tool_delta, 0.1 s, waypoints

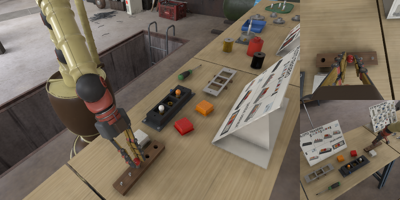R -98 567 367, 35 89 -28, -63 0 -78, 22. Base. Camera 628, -5 65 76, 100 8 0

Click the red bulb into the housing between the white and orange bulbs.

R512484466500499500494 B500501500
